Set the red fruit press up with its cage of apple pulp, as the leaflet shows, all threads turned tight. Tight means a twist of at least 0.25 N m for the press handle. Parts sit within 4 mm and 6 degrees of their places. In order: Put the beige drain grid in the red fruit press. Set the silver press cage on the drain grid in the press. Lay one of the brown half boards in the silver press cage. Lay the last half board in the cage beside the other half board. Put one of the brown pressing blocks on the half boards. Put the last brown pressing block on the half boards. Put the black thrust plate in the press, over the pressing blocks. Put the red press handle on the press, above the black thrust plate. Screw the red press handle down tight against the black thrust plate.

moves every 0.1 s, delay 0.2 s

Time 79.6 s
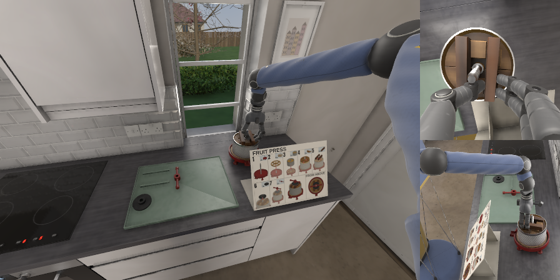C535 R565630442503600500600497497020t500480676i515522679m485521679e612507351

Rt500493501i500502500
hold
Rt500495502
R499494498
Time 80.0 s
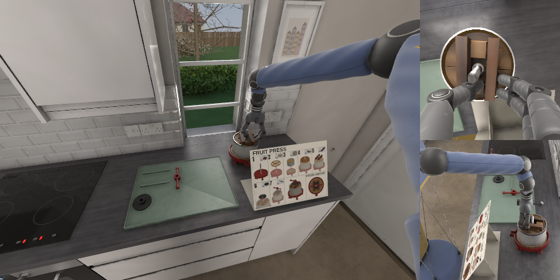C535 R565630442503600500600497497028t500475676i515525678m485525678e612507351

R498485498t500496502
R494480493t500500501
R486480484t500502499
R477485473t500503499
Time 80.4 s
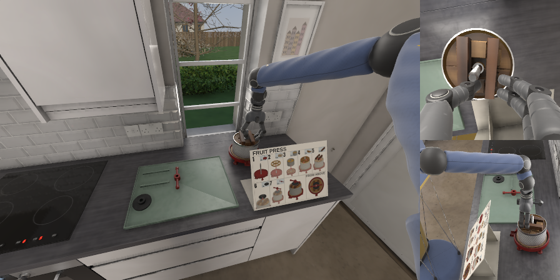C535 R564627441503600500600497497032t500471677i515525678m485525678e612504349

R468491463
R467498461
R471501469
R481501481
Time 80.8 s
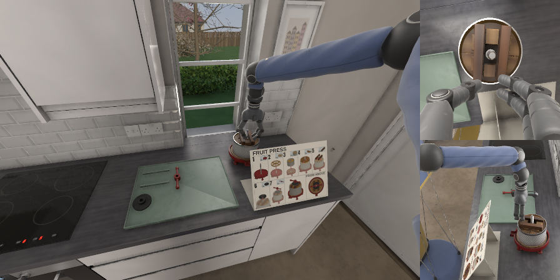C535 R554622429504600501600496497030t500473677i515525678m485525678e615501347

R491500491
hold
hold
hold
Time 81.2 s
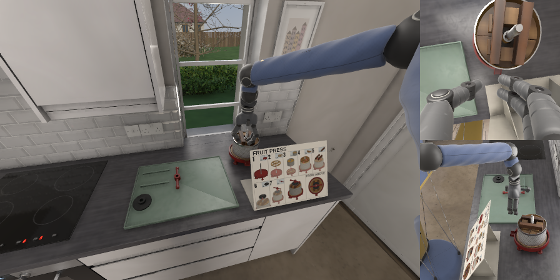C535 R548623423504600500600496497030t500473677i515525678m485525678e615501347

hold
hold
Rt500491503i500509503m500509503
Rt500470506i500526505m500526505
Rt500453505i500548504m500549504
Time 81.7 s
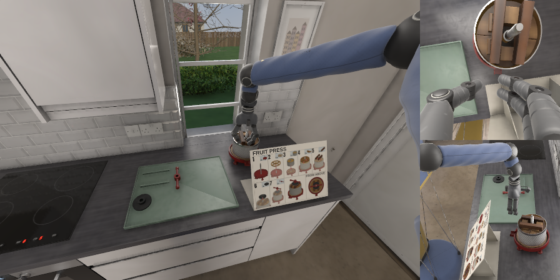C535 R548623423504600500600496497030t500473677i515526678m485526678e615501347

Rt500449499i500550499m500550499
Rt500463494i500536496m500536496
Rt500479494i500522495m500522495
Rt500490496
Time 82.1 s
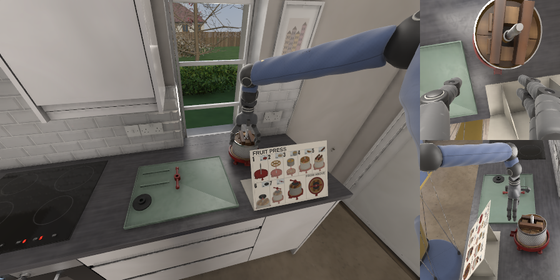C535 R548623423504600500600496497140t500417680i515580681m485580681e615501347

Rt500496498
R497499498t500503499i500497499m500497499
R487502493500503500500t500512500i500489500m500488500
R475506487500506500500t500512500i500489499m500489499e488504508
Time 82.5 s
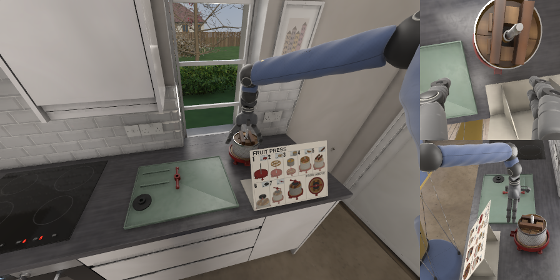C535 R548623423503600500600496497152t500409677i515589679m485589679e614501347

R460511479500509500500t500511499i500490499m500490499
R450514473500512500500t500508499i500490499m500490499
R444517469500513500500t500506500i500488500m500489500
R443517469500513500500t500506500i500488500m500488500
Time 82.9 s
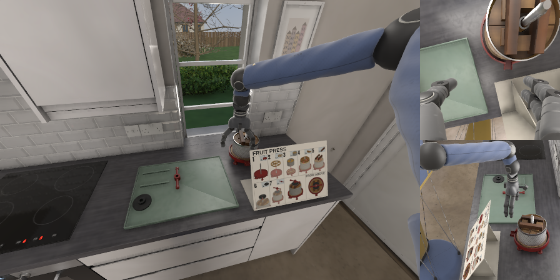C535 R532628415504600500599496485128t500424676i515574678m485574678e608503351

R443517469500513500500t500506500i500487500m500488500e469514517
R443517468499514500500t500507500i500488500m500488500
R443517468499514500500t500508500i500488500m500488500
R443517469500513501500t500508500i500488500m500488500
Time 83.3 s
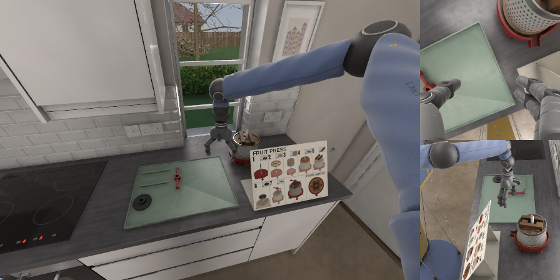C535 R512635404504600499595496468108t500431677i515561678m485562678e599508356

R442517470500513501500t500509500i500488495m500488497
R442517470500513500500t500509500i500488490m500488491e457518514
R441516471500513500500t500510500i500487483m500487485e454517512
R441516471500513501500t500509500i500492489m500489485e454521511
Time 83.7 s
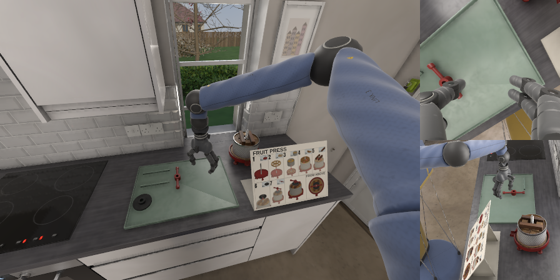C535 R487642392504600498586496449083t500440677i515545675m485547676e583515364

R441516472500513501500t500512494i500496493m500496493e453522509
R441516473500513500500t500512489i500498497m500498496
R440515474500512500500t500512485
R440515476500512501500t500510492i500498499m500498498
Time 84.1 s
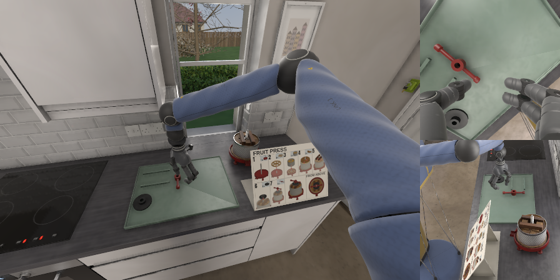C535 R459651379503600497573496432056t500456671i515534661m485535662e556524369

R439515477500512501500t500509501i500494498m500493498
R439515478500512500500t500499502i500500501m500499500
R440515479501511500500t500500495i500501500e444520493
R443514481501509501500t500497495m500503501e448519491
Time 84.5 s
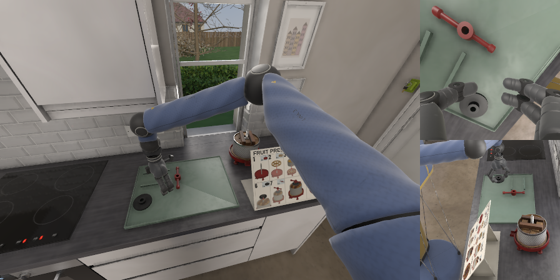C535 R434657370503600496560495420041t500466666i515531659m485530659e532534369

R454510485501506501500t500500496e458516491
R468507489500504501500t500500498e472511493
R484503494m500501500e485507496
R495500497
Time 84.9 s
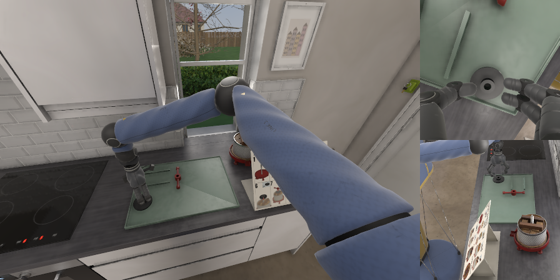C535 R415663364503600496551496414045t500465660i515533660m485533660e514540365

hold
hold
hold
hold
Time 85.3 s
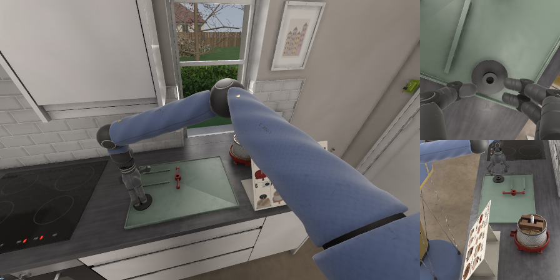C535 R413663364502600496551496414045t500465659i515533660m485533660e513541365

R501499499
R502499499
hold
hold
hold
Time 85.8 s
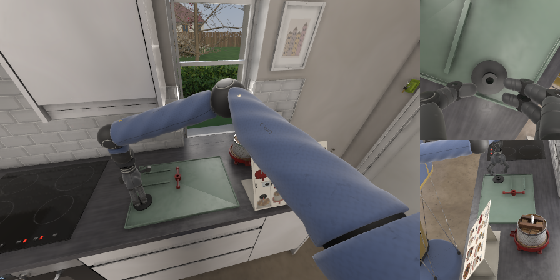C535 R413663364502600496551496414045t500465659i515533660m485533660e514541365

R500508499
R500517499
R500521499
R500518500501500500500
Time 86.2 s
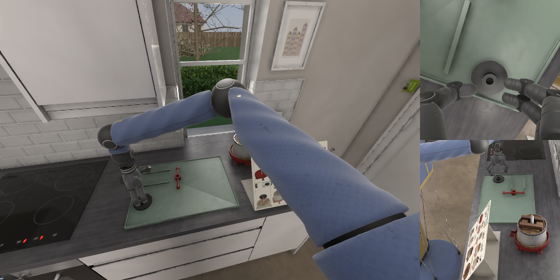C535 R413666364502600496551496414045t500465659i515533660m485533660e513544365

R500514499
R500509499
R500504499
hold
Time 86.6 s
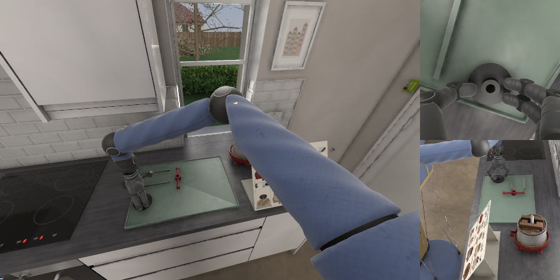C535 R414673364502600497551496414045t500465659i515533660m485533660e512548365

hold
hold
Rt500503500i500495500m500495500
Rt500507500
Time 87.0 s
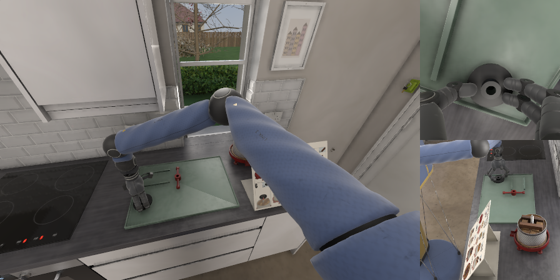C535 R413674364502600497551497414045t500465658i515533660m485533660e512548365

Ri500495500m500495500
Ri500495500m500495500
Rt500503500i500495500m500495500
Ri500495500m500495500
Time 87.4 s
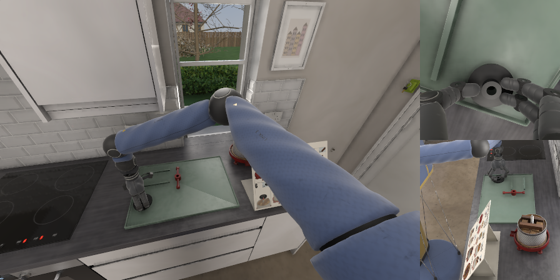C535 R413674364502600497551497414033t500472658i515528660m485528660e512548365

Rt500502500i500500501m500495500
Rt500503500i500501500m500501500
Rt500504498i500495498m500496498
Rt500510494i500489495m500490495
Rt500514492i500485493m500485493
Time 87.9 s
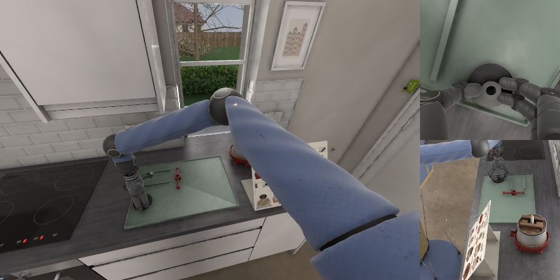C535 R413674364502600497551497414028t500474658i515525660m485525660e512548365

Ri500487494
R500493499t500515493i500486495m500485494
R500484499
R504475499i500486494m500485493
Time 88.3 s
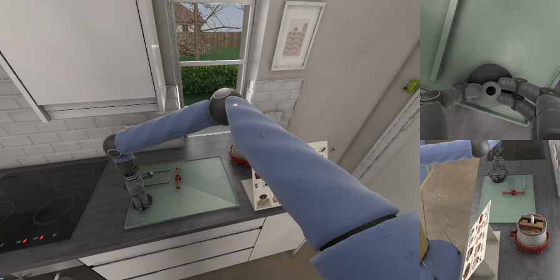C535 R414674364502600497551496414025t500475658i515523660m485523660e512548365

R512468500500499500500
R526468504500497500500
R542471509500495500500
R554474513500493500500e552477509
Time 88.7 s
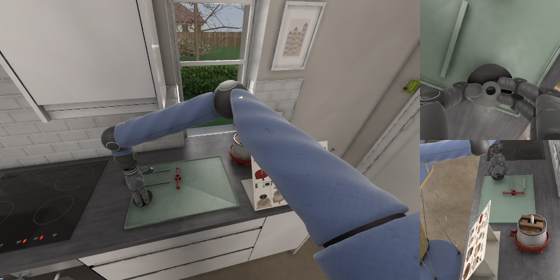C535 R419662365502600497553497415025t500475658i515523660m485523661e519540367

R560475517500492500500e557476507
R561476519499491499500e557476504
R560476521499491499500e555477501
R558477523499490499500e555480499
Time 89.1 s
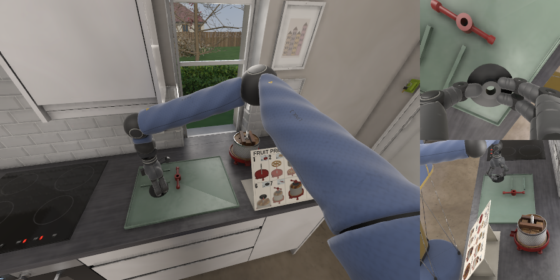C535 R443652371502600498562497422025t500475658i515523660m485523661e542529369

R558478526500490499500e553480496
R557478528500490499500e550481494
R555476530500490499500e547481492
R553476531500490499500e544481490
